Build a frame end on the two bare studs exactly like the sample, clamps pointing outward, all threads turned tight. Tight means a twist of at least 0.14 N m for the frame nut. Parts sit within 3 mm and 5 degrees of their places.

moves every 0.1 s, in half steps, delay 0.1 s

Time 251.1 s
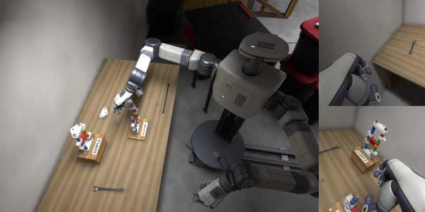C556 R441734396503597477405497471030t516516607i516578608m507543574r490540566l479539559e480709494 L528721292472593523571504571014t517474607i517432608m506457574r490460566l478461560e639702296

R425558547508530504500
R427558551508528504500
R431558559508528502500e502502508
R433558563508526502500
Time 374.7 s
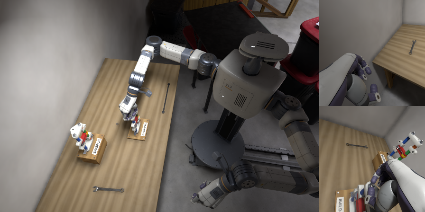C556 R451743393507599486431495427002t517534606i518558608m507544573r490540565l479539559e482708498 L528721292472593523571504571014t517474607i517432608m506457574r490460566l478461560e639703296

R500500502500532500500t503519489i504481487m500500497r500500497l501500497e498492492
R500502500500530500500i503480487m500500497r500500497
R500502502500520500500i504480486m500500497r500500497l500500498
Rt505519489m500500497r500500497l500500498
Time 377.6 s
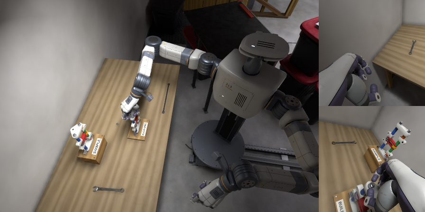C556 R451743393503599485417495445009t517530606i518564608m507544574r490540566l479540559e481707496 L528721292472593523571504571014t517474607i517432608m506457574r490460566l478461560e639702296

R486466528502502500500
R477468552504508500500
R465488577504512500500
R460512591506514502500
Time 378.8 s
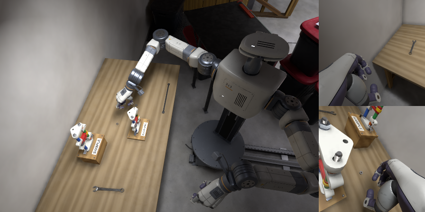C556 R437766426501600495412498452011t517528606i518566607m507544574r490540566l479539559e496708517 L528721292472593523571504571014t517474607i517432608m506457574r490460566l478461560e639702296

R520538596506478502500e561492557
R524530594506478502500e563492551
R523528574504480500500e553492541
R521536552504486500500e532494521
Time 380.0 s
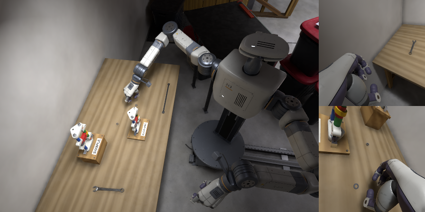C556 R443780450500600500424500435011t517528606i518566607m507544574r490540566l479539559e509706528 L528721292472593523571504571014t517474607i517432608m506457574r490460566l478461560e639703296

R510518490t500505499i500496499m500500499r500500499l500500499
R514534486t500502500i500498500m499500500r499500500l501500500
R514544484t501506498i501495498m500500498r500500498l500500499
R512546488t500499500i500499500m500500501r500500501l500500501
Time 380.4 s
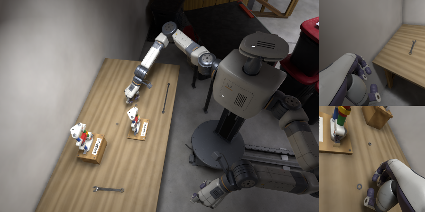C556 R445783448500600500424500435007t517531606i518564607m506544573r490540565l479539559e508706527 L528721293472593523571504571014t517474607i517432608m506457574r490460566l478461560e639703296

R508540492t500498501i500501501
R504526496
R502514498
R500504500
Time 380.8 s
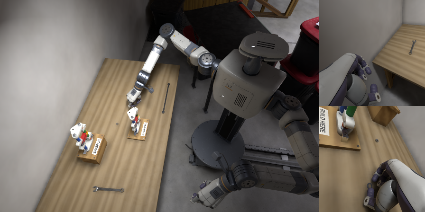C556 R447791446500600500424500435008t518530606i518564608m507544574r490540566l478539560e505707525 L528721292472593523571504571014t517474607i517432608m506457574r490460566l478461560e639703296

R500502500
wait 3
R500502500
hold
hold
R500502500
hold
hold
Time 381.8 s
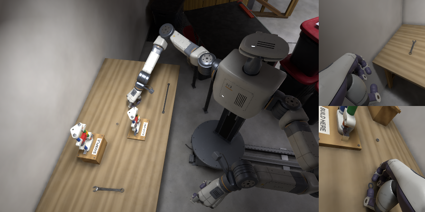C556 R447792446500600500424500435009t518530607i518564607m506544574r490540566l478539560e505707525 L528721292472593523571504571014t517474607i517432608m506457574r490460566l478461560e639703296

Rt500505500i500495501
hold
Ri500495500
R500504502t500502500i501495500
Rt500498499i500498499r500500499
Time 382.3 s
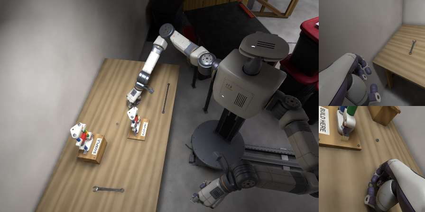C556 R447792446500600500424500435003t518534607i518560608m507544574r490540566l478539560e505707525 L528721292472593523571504571014t517474607i517432608m506457574r490460566l478461560e639703296

R500502502t500499499m500500498r500500497l501500498
Rt500502498i500497499m500500497
Rt500502499m500500497r500500497l500500497
Rm500500497r500501498
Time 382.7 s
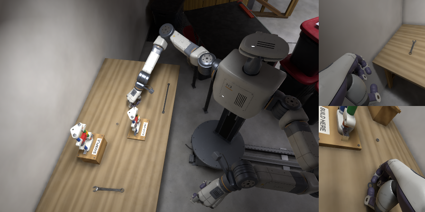C556 R447792446500600500424500435003t517533606i518558608m507544571r490540563l479540558e505707525 L528721292472593523571504571014t517474607i517432608m506457574r490460566l478461560e639703296

Rm500500497r500501498l500500498
Rr500501498
R500500500
R500494500
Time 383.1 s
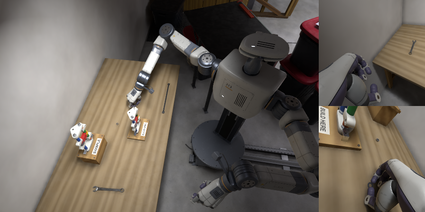C556 R447792446500600500424500435003t518533606i518559608m507544568r490541561l479540556e505707525 L528721292472593523571504571014t517474607i517432608m506457574r490460566l478461560e639703296

R500486500
R500480500
R500480498
R494482494500498500500
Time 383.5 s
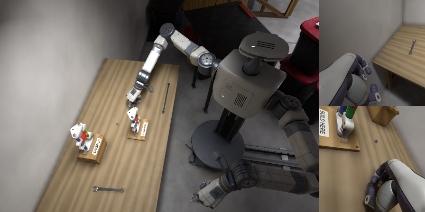C556 R447789446500600500424500435003t518533606i518559608m507544568r490541561l479540556e506706525 L528721292472593523571504571014t517474607i517432608m506457574r490460566l478461560e639703296

R486484488500496500500
R472486474500494500500
R457488461500490500500
R439488445500486500500
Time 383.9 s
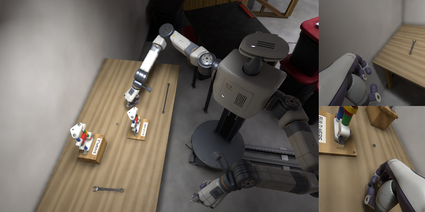C556 R443786443500600500426500433003t518533606i518559608m507544568r490541561l479540556e504706524 L528721293472593523571504571014t517474607i517432608m506457574r490460566l478461560e639703296

R425488435500484500500
R421486427500482500500
R421484425500482500500
R423484425500482500500
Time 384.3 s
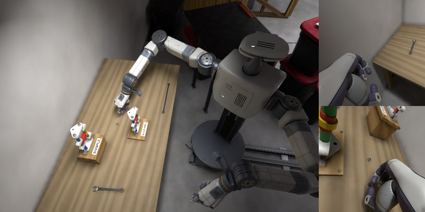C556 R426783428501600501435501424003t518533606i518559608m507544568r490541561l479540556e489711509 L528721293472593523571504571014t517474607i517432608m506457574r490460566l478461560e639703296

R423482427500484502500
R425476425498484502500e448512411
R429472425500484502500e456504411
R437460425500484502500i501497498l500501499
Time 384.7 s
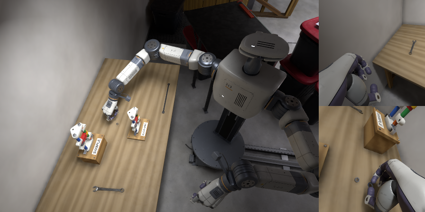C556 R412779413501600500445500417003t518533606i518559608m507544568r490541561l479540556e479713491 L528721293472593523571504571014t517474607i517432608m506457574r490460566l478461560e639702296

R447446427500486502500
R471428436
R497416448
R529412469500504502500
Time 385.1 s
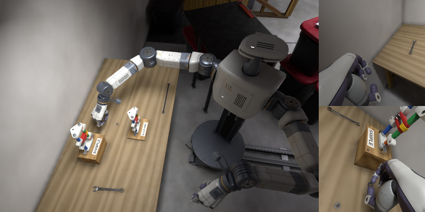C556 R405765400500600500450500413003t518533606i519559608m507544568r490541561l478540555e474712478 L528721292472593523571504571014t517474607i517432608m506457574r490460566l478461560e639703296

R554414485500510500500
R572424503500514500500
R580432511500516500500e521476560
R588440516500518500500e523480560
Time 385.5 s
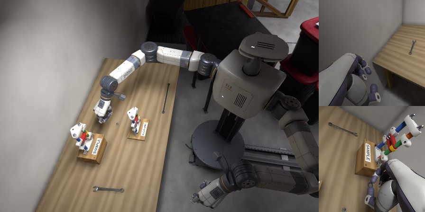C556 R416751398499600500444500417003t518533606i519559608m507544568r490541561l478541555e476707484 L528721292472593523571504571014t517474607i517432608m506457574r490460566l478461560e639703296

R590446518500518498500e525488558
R594452520500518498500e525494552
R594456522500520498500
R592464524500520498500
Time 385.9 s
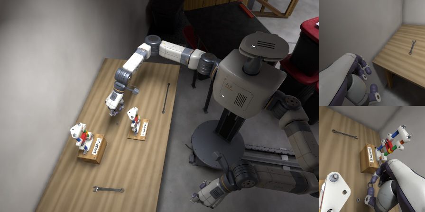C556 R434740402499600500434499425003t518533606i519559608m507544568r490541561l478541555e481705495 L528721293472593523571504571014t517474607i517432608m506457574r490460566l478461560e639703296

R586472525500518498500
R572488521500514498500
R558500515500512498500
R534510509
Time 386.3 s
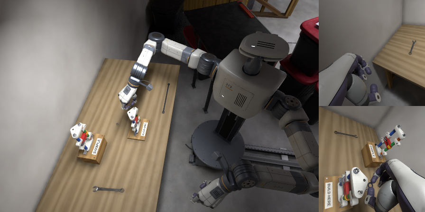C556 R452736407499600499425499434003t518533606i519559608m507544568r490541561l478540555e486705504 L528721293472593523571504571014t517474607i517432608m506457574r490460566l478461560e639703296

R516512506
R504510502
hold
hold
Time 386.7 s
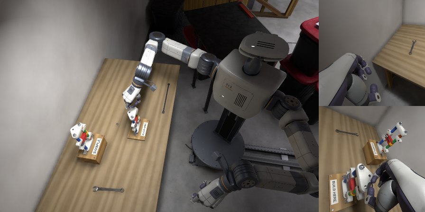C556 R454737408500600499424499435003t518533606i519559608m507544568r490541561l478541555e486706505 L528721293472593523571504571014t517474607i517432608m506457574r490460566l478461560e639703296

R500500498502500500500
hold
hold
hold
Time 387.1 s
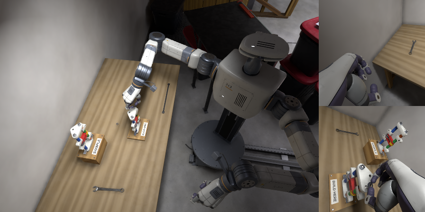C556 R454737408500600500424500435003t518533606i519559608m507544568r490541561l478541555e486706504 L528721292472593523571504571014t517474607i517432608m506457574r490460566l478461560e639703296

R498500502
R498504502
R496506502498502500500
R498508500
R498508500
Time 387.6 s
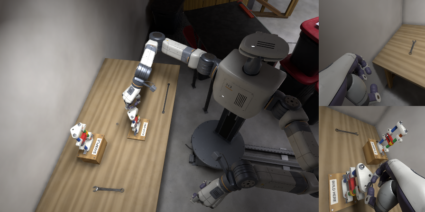C556 R453738408500600499424499436003t518533606i519559608m507544568r490541561l478540555e486706505 L528721292472593523571504571014t517474607i517432608m506457574r490460566l478461560e639703296

R500508500
R500508500
R500508500
R500508500
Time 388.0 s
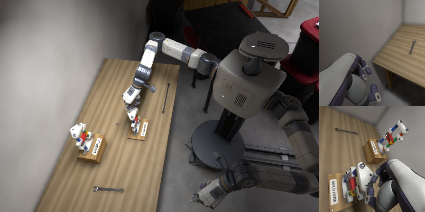C556 R453740408500600499424499436003t518533606i519559608m507544568r490541561l478541555e487706505 L528721292472593523571504571014t517474607i517432608m506457574r490460566l478461560e639703296

R500508500
R500506500
hold
hold
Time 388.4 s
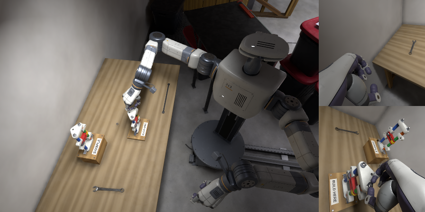C556 R453741408500600499424499435003t518533606i519559608m507544568r490541561l478541555e487706505 L528721292472593523571504571014t517474607i517432608m506457574r490460566l478461560e639703296

hold
R500504500
R500508502
R500510502
R500506500
hold
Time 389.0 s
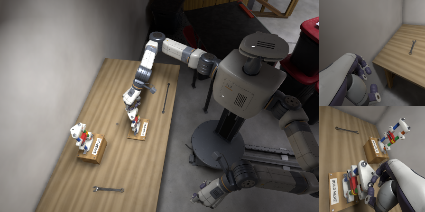C556 R453743408500600499424499435003t518533606i519559608m507544568r490541561l478541555e487707506 L528721292472593523571504571014t517474607i517432608m506457574r490460566l478461560e639703296

hold
hold
R500500500t500501500i500498499
Rt501500500i500499500
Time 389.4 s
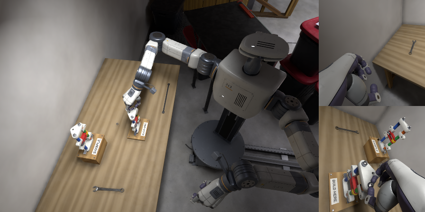C556 R453743408500600499424499435003t518533607i519559608m507544568r490541561l478540555e487707506 L528721292472593523571504571014t517474607i517432608m506457574r490460566l478461560e639703296

Rt500498500i500502500
Rt500495501i500505500
Rt499493500i499509500m500500502r500500501l500500501
Rt499495500m500500504r500500502l500500502
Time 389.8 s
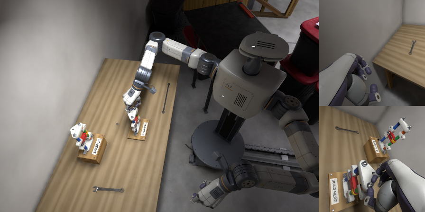C556 R453743408500600499424499435010t518529607i518563608m507544569r490541561l478541555e487707506 L528721292472593523571504571014t517474607i517432608m506457574r490460566l478461560e639703296

Rm500500504r500500503
Rm500500503l500500502
Rm500500502r500500502
Rr500500502l500500501
Rl500500501
hold
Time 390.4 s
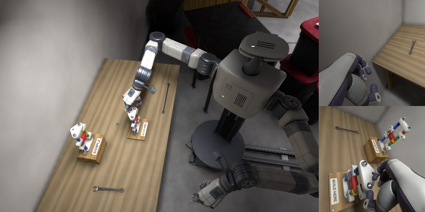C556 R453743408500600499424499435014t517526607i518568608m507544574r490541565l478540558e487707506 L528721292472593523571504571014t517474607i517432608m506457574r490460566l478461560e639703296

R498496502r500499501
R494488506l501499501
R482480514500496500500
R466478523500488500500l501499501
R454492523500478498500
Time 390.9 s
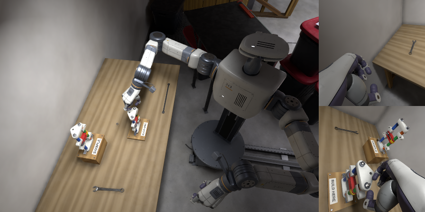C556 R451740410500600499425499434014t517526607i518568608m507544574r490540566l479540559e488707507 L528721292472593523571504571014t517474607i517432608m506457574r490460566l478461560e639703296

R448514513500468498500
R444534503498462500500
R448542495498460500500
R450546493498460500500
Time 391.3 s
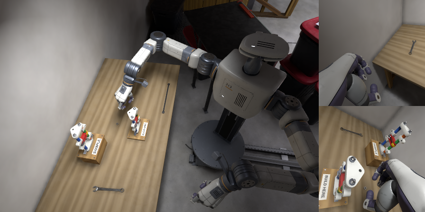C556 R440743412501600499441500419015t517526607i518568608m507544574r490540566l479539559e487707506 L528721292472593523571504571014t517474607i517432608m506457574r490460566l478461560e639703296

R452546493498460500500
R452546493498460500500
R452548493498460498500
R454548493498460498500e473500450 Le500502500
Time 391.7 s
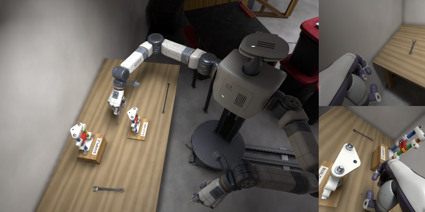C556 R432751411502600498463499407015t517526607i518568608m507544574r490540566l479539559e484708502 L528721293472593523571504571014t517474607i517432608m506457574r490460566l478461560e639703296

R452548493500458500500
R452546493500458500500
R454550493500458500500
R456552493498460500500
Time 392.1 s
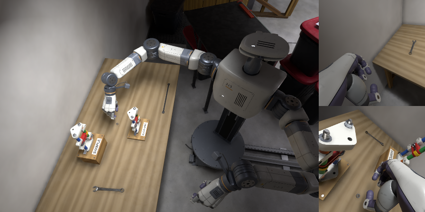C556 R421762409505600499494499400015t517526607i518568608m507544574r490540566l479539559e477710486 L528721293472593523571504571014t517474607i517432608m506457574r490460566l478461560e639703296

R460556495500462500500
R468558497500468500500
R482558498500478500500
R494550500500486500500
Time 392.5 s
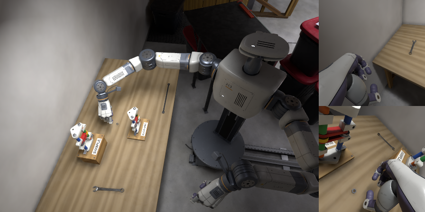C556 R414774408506600499518498402015t517526607i518568608m507544574r490540566l479539559e473716470 L528721292472593523571504571014t517474607i517432608m506457574r490460566l478461560e639703296

R500534502
R502518502
hold
hold
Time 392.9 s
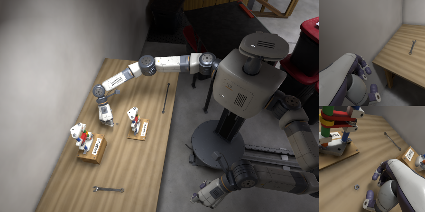C556 R414780408506600499523498403015t517526607i518568608m507544574r490540566l479539559e473719467 L528721293472593523571504571014t517474607i517432608m506457574r490460566l478461560e639703296

hold
R504508504
R512518506
R518534508e504504524
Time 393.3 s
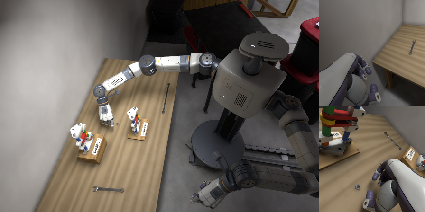C556 R415781408506600499522498403015t517526607i518568608m507544574r490540566l479539559e473719468 L528721292472593523571504571014t517474607i517432608m506457574r490460566l478461560e639703296

R522542508
R516544506
R512540502
R506528500
